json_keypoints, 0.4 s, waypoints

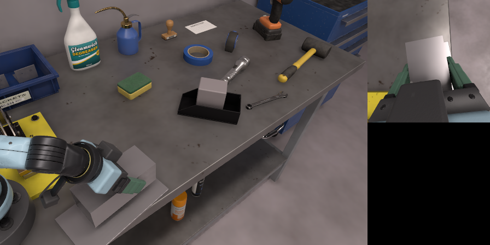R 251 109 74, 36 46 -81, 79 -62 0, 74. Camera 368 -219 578, -1 70 -71, 99 9 8
{"arm": {"points": [207.5, 53.8, 171.3, 213.4, 137.9, 73.8, 287.8, 79.9, 73.8]}}

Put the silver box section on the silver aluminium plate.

{"arm": {"points": [209.4, 47.9, 147.6, 225.7, 121.1, 49.0, 275.4, 83.9, 49.1]}}
